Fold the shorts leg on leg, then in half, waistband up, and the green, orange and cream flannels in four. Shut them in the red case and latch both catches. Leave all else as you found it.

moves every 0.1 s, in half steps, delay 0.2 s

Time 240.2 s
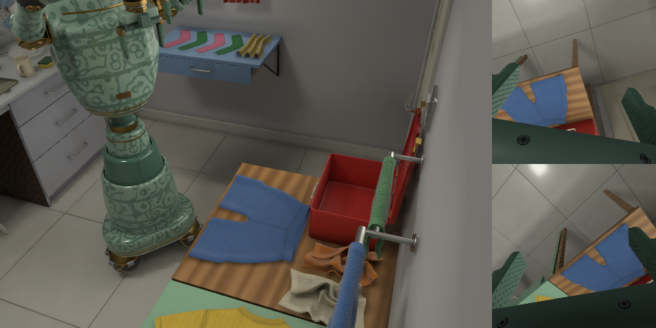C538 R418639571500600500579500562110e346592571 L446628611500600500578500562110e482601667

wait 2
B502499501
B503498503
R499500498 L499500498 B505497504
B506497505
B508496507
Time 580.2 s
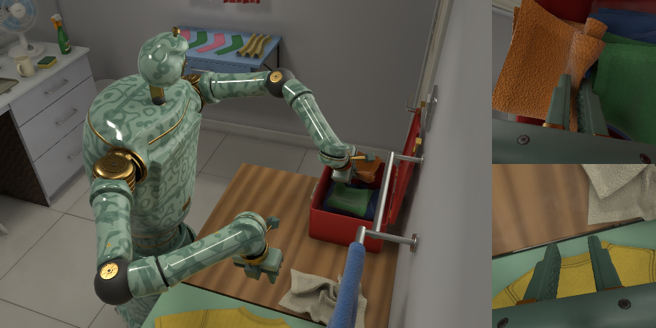C538 R504731427518597519592490462030e425689395 L578728525545575548472563428009e521664560

L497502497502500499500
hold
hold
hold
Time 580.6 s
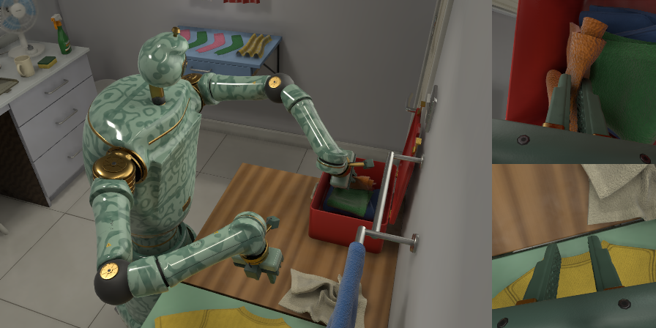C538 R504731427518597519592490462030e425689395 L577730523545574550472564429009e520666556

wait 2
L497500497
L495504491
L493508485500500500500
L492510482498500501500
L489512478
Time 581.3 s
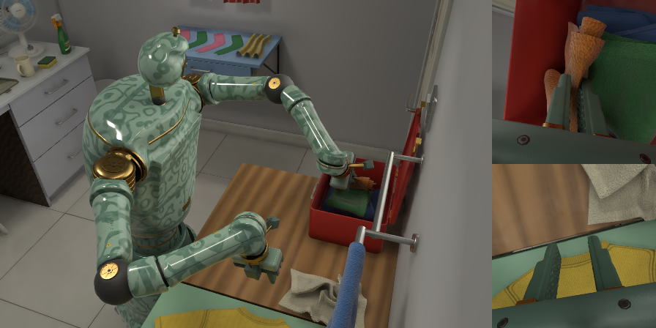C538 R504731427518597519592490462030e425689395 L577731522545574550472564429009e520666555

L489512478
L492512482
L492512484497500499500
L492514484
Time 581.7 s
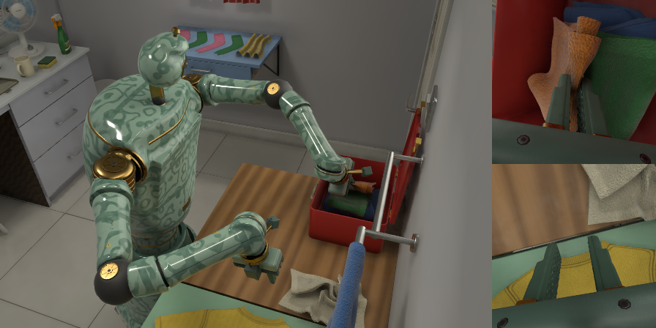C538 R504731427518597519592490462030e425689395 L575733517545575549472564428009e518669551

L492514484498500501500
L494510487
L496506493
hold
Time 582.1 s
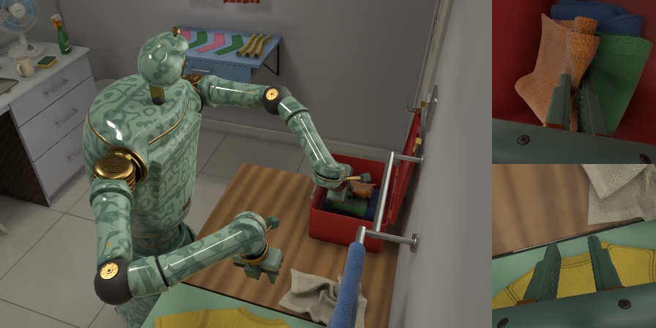C538 R504731427518597519592490462030e425689395 L573737513545576548472562427009e517672548

hold
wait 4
L499500498496500501505
L497500497492500503509
L497502497491500503500
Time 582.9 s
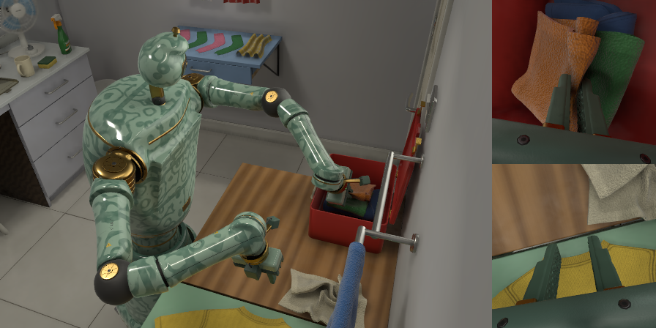C538 R504731427518597519592490462030e425689395 L573738512544576548472562427009e517673547

L499502496489500504510
L496502495485500507506
L496500493484500508505
L495498491481500506500
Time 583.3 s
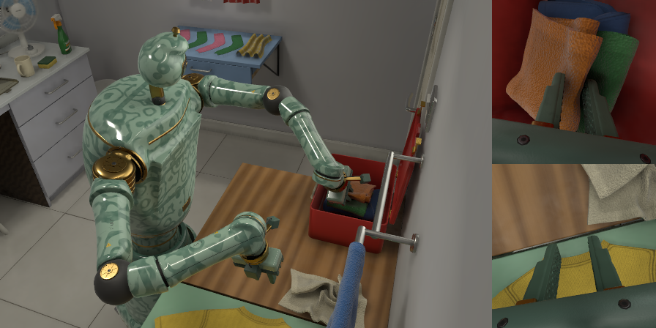C538 R504731427518597519592490462030e425689395 L573738511543580542470556423021e518673550

L495498491481500506509
L495498491484500508500
L495500491484500508509
L495500491483500506500
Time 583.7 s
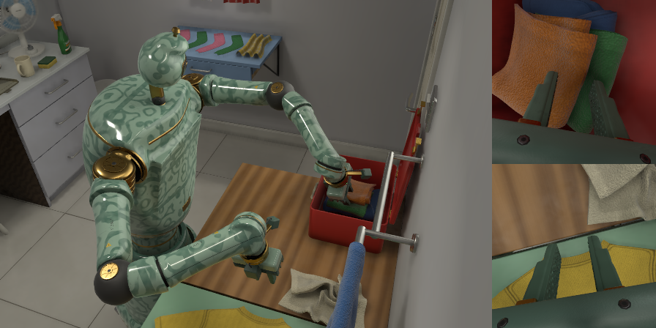C538 R504731427518597519592490462030e425689395 L572738509538587531468544416035e521672556

L497498491483500506508
L497496492483500506500
L496496493483500506500
L496488495487500506500
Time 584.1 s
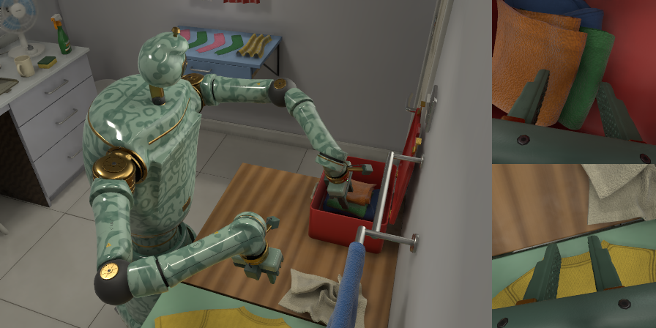C538 R504731427518597519592490462030e425689395 L571738507534592519466531411052e523672561

L497476497491500505503
L496464495492500503500
L499460496492500503500
L499464498492500503500
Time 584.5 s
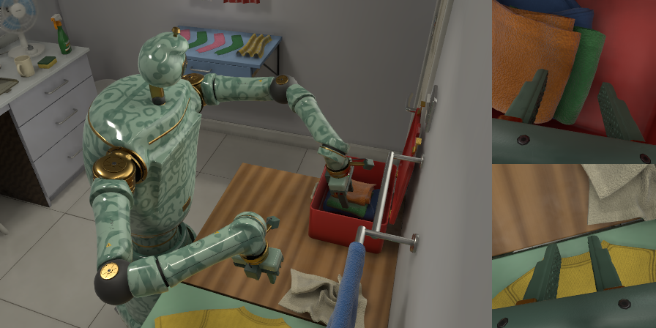C538 R504731427518597519592490462030e425689395 L571736506530595510464520409055e524671565

L497472499494500502500
L498486501496500501500
hold
L500498500
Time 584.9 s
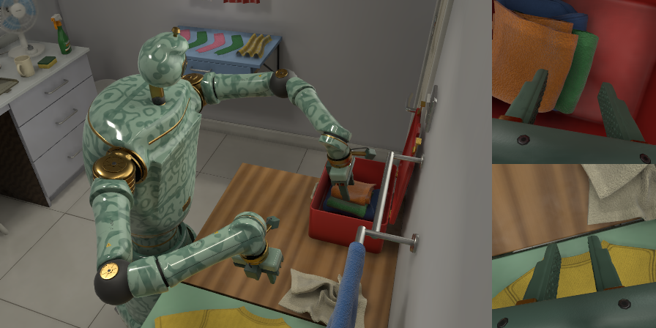C538 R504731427518597519592490462030e425689395 L570728505528596505464515408055e524668568

hold
L498496501
R500500500500502500500 L495488504501508502500
R503504501499504503500 L490478509499514503500
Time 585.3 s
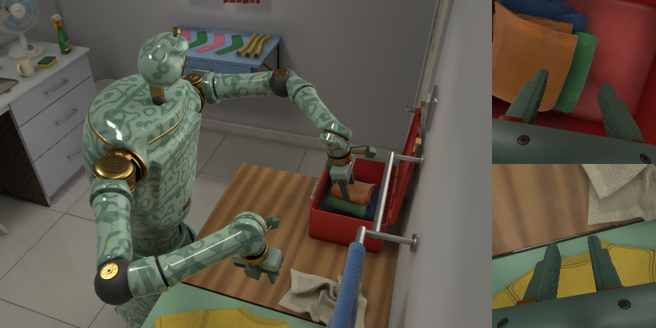C538 R504731427518597519592490462030e425689395 L570728505528596504464514408055e524668568

R505506503499506503500 L482462514497518505500
R509508503499506503500 L477450518497522505497
R511510503499506503500 L473446521497524505500
R511512503499508503500 L470448525498524507496
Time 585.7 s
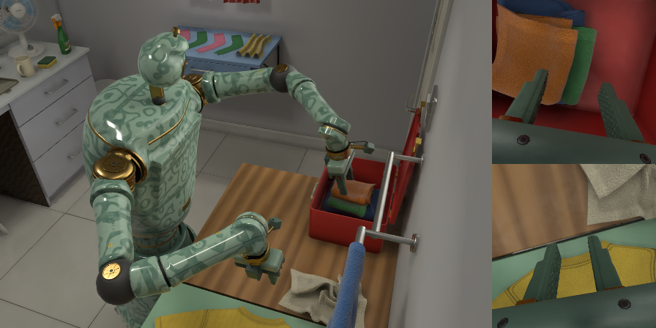C538 R505732427518597518591491459030e427689396 L568723507526597501455513411055e524664573

R509512503499508503500 L470456525498524507500
R509512503499506503500 L472468524497524505500
R509512501501504502500 L475482521495526504500
R507512502501504502500 L477490520490530501500
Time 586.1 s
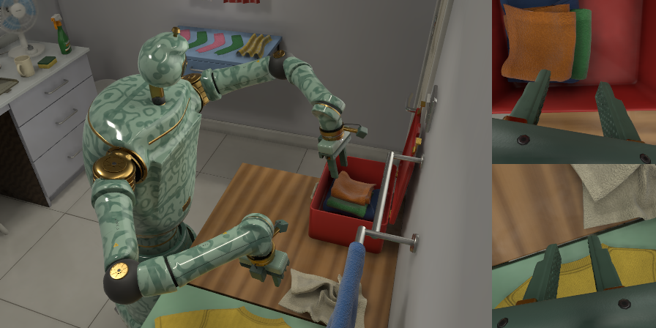C538 R507735428516597516589493454030e430691397 L562712512522597494439509421050e524658583

R507510502 L475494521489532499500
R507510502499504503500 L474496523490532501497
R506514500 L473496521490534501500
R508516499501502502500 L473496521489532499500
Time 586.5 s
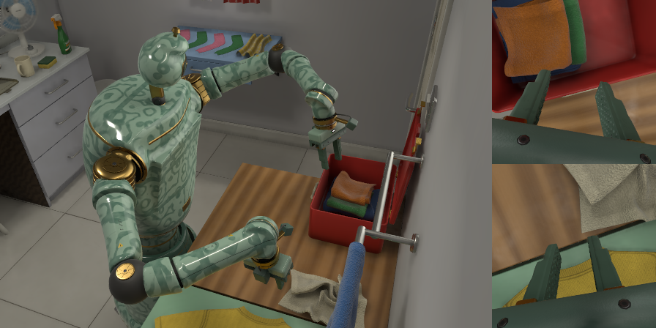C538 R509738428515598516587494452030e432692398 L557709517519597484423505437050e523658594

R508516499501504502500 L474496523489530499500
R506514500 L472496524492530501497
R506514500498504501500 L474496523492530501500
R506516500498504501497 L474496523489530499500
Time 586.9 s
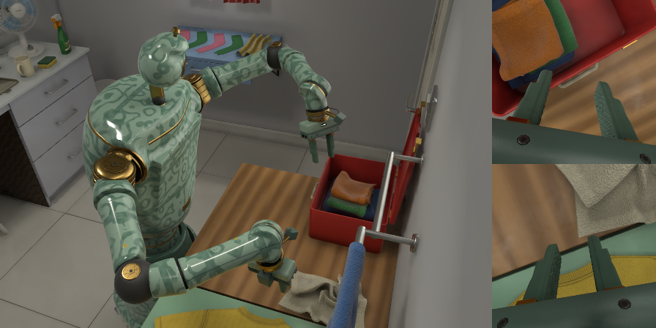C538 R511742428514598516586496449030e434693399 L551709522514595472409501458047e522661606

R507516502 L474498523489530499500
R507514502501502502500 L475496521492528501500
R504514501 L477496518494526500500
R504514501500502500500 L477498520494526500496
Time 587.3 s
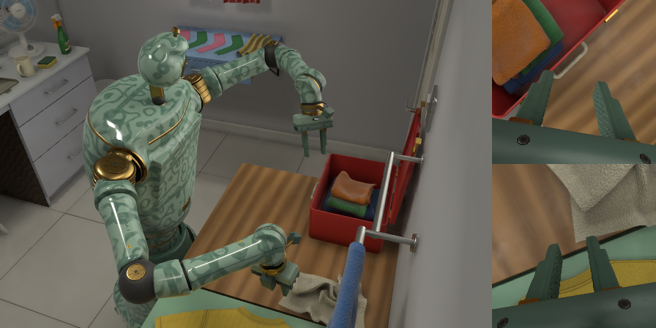C538 R513745428513598514585496448027e436695399 L545708527507592463402499480044e519665616

R504512501500504500500 L479498520492524501500
R504510501 L480498517492522501496
R504510499501502502500 L482498514494522500500
R504508499499502503500 L484498514494522500500
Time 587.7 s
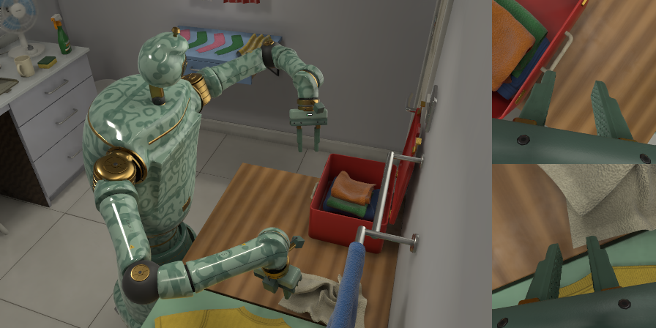C538 R514749428512598515584497446027e438696400 L541707531499590457400499500040e516667622

R503506501 L487498511494520500500
R503506501500502500500 L490500509494518500500
L494500506496516499500
R500502500500502500500 L495498504496514501497
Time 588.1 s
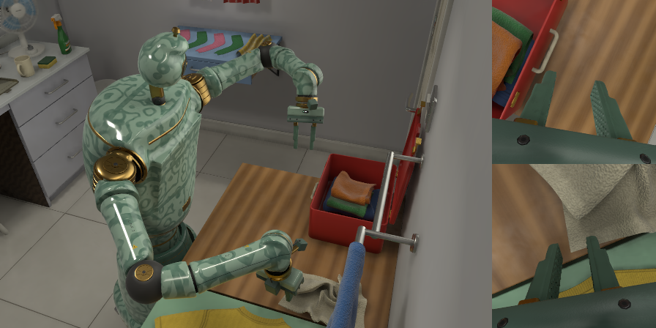C538 R515751428511598514583498445027e439697401 L537707534492588453401500517039e514670626

L496498501498508501500
hold
hold
hold
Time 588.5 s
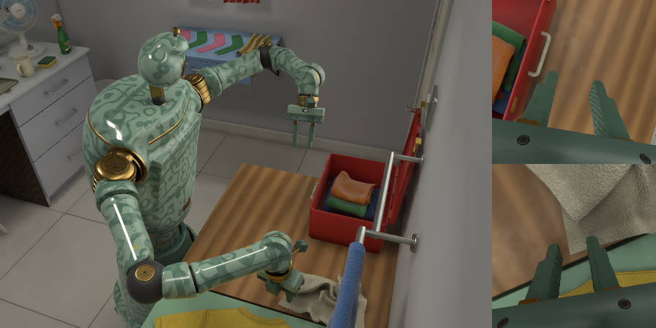C538 R516752428511598514582499443027e439698401 L536707535487586451404500526036e514671627

hold
R498502501
R500508500499500498500
R500514500499500496500
R498516501499502496500
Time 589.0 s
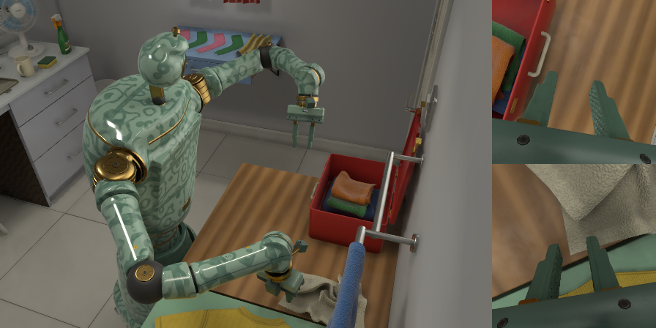C538 R516752428512598514582498443027e439698401 L536707535487586451404501526036e514671627

R500518500499502496500
R501518502499500496500
R501514502499500496500
R498508501
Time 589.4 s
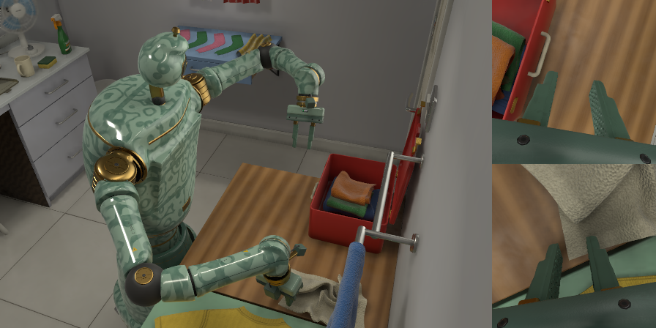C538 R516756428514598513582496443027e438700401 L536707535487586451404501526036e514671627

R498504501499500498500
hold
hold
R502500499500500500496
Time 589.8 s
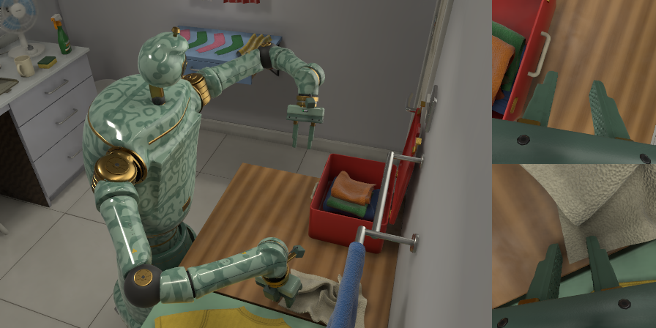C538 R516758428516598512582494443027e437701401 L536707535487586451404501526036e514671627

R503500497500500500492
R503500497
R504500499500500500496
R504500499
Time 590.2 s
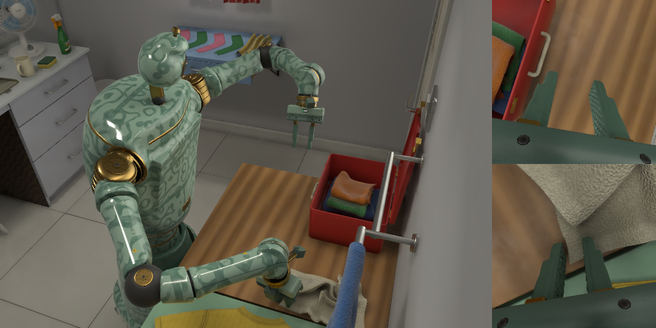C538 R516758428516598512582494443019e437701401 L536707535487586451404501526036e514671627

R503500497500500500495
R503500497
R503500497500500500497
hold
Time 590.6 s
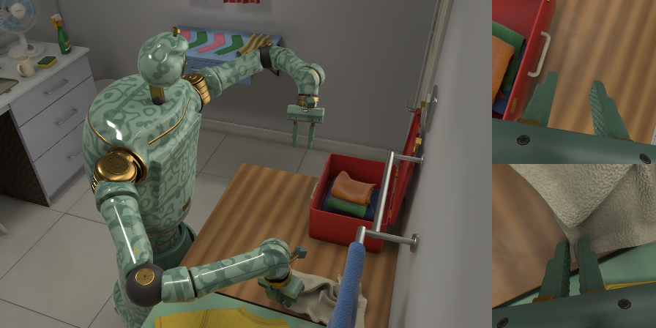C538 R517758427516598512582494443010e438701402 L536707535487586451404501526036e514671627

R501502497500500500495
R503502497
hold
R501502497
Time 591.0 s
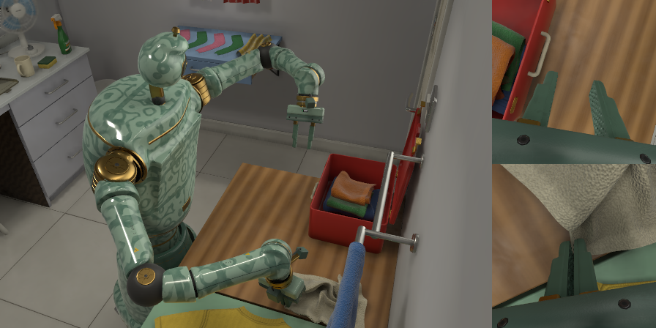C538 R518758427516598512582494443003e439701402 L536707535487586451404501526036e514671627

hold
hold
hold
R500494500
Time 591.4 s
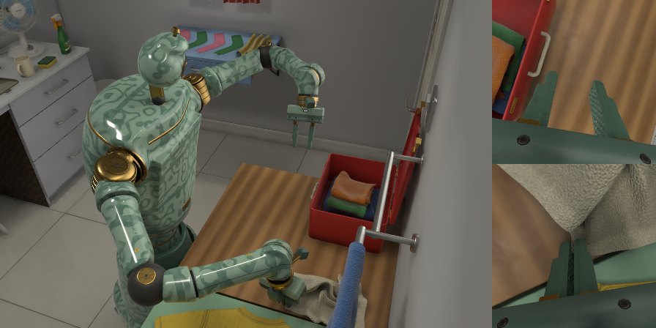C538 R518758426516598512582494443003e439701402 L536707535487586451404501526036e514671627

R503484501
R503468503499498498500
R504454505
R504444505499498498500
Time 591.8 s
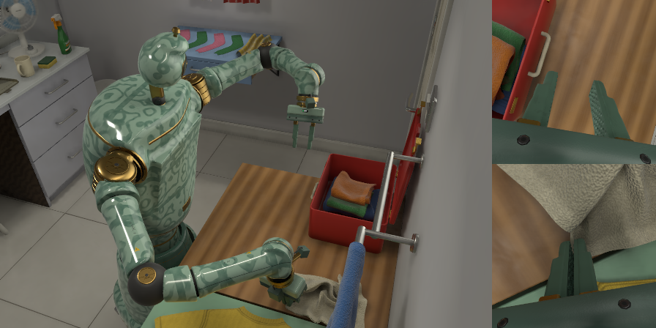C538 R519756427516598512582494443003e439700402 L536707535487586451404500526036e514671627

R504436507499496496500
R505432509
R505430509501498497500
R506432511501496497500
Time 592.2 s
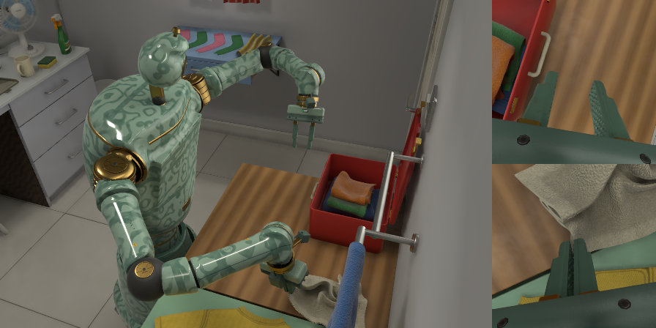C538 R520743428518598512583491445003e440695401 L536707535487586451404500526036e514671627

R505434509499496496500
R504438511499498496500
R503438516498498494500
R504438518498496494500
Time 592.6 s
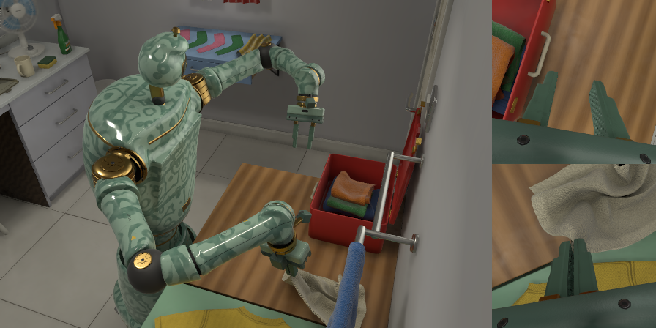C538 R521728430521597512584489447003e442688401 L536707535487586451404500526036e514671627

R504438520498496494500
R503436522500496494500
R502434525500496494500
R502434525498496494500
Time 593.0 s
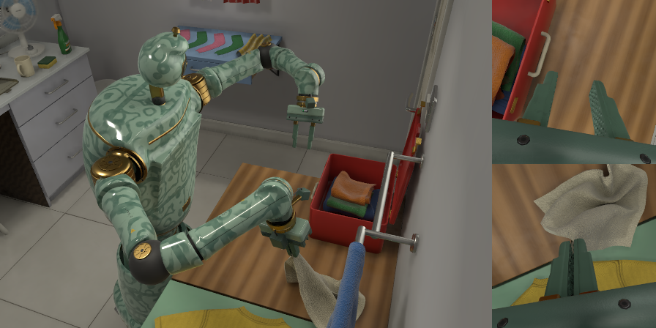C538 R522714434524596512585485449003e444682402 L536707535487586451404500526036e514671627

R502436527498498494500
R503438528498498494500
R502438527498496494500
R499438528497496492500e515478512
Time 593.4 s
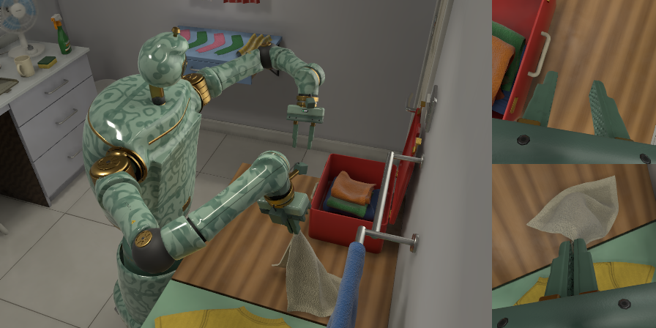C538 R523700440528595511585481451003e446675403 L536707535487586451404500526036e514671627

R495438531497498492500e513476513
R492438534497498492500
R489436537497498492500
R487440538498498494500
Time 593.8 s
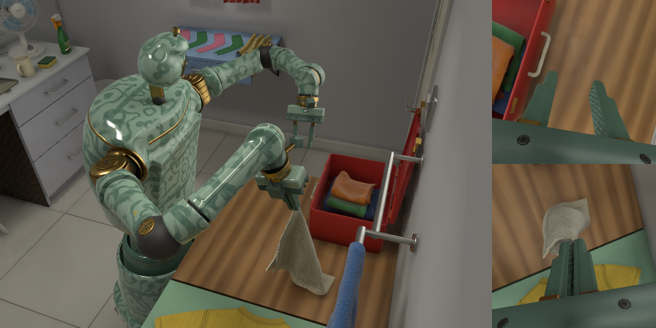C538 R523686446533594510585475453003e449668406 L536707535487586451404500526036e514670627

R487446536498498494500
R484456535497498492500
R483464533497498492500
R482472529498498494500
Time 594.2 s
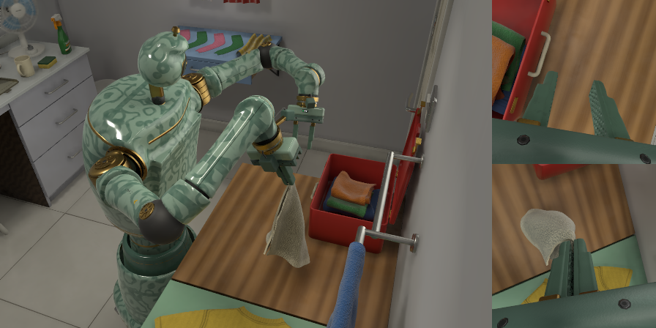C538 R520673454538592509584470455003e451660409 L536707535487586451404500526036e514670627

R480478530499498496500
R480486528497498497500
R481488525497498497500
R483490520499498496500
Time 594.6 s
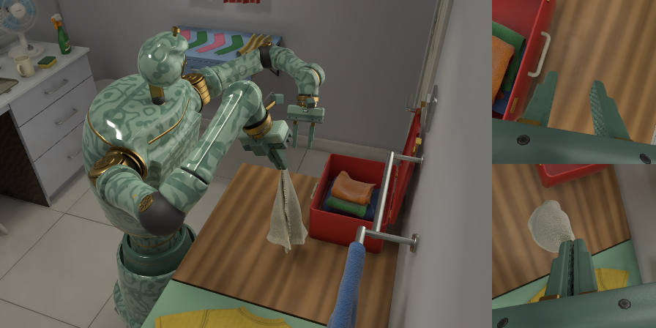C538 R516668461541591508583466456003e452656411 L536707535487586451404500526036e514670627

R487494513499498498500
R494496506
hold
hold
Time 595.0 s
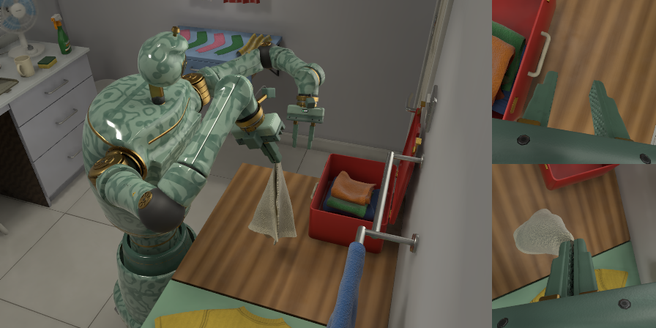C538 R513666465543590507583464458003e452655412 L536707535487586451404500526036e514670627

hold
R498500501499500498500
hold
hold
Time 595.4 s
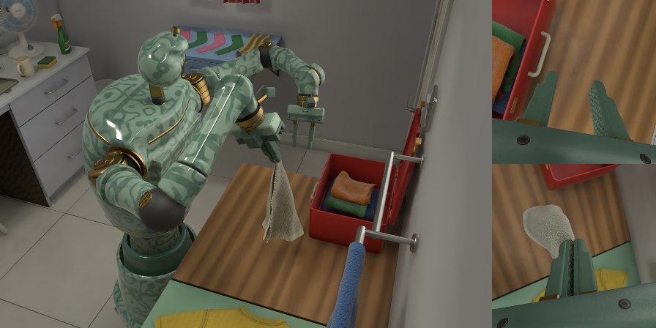C538 R513666465543590508583464458003e452654412 L536707535487586451404500526036e514670627

hold
hold
hold
hold
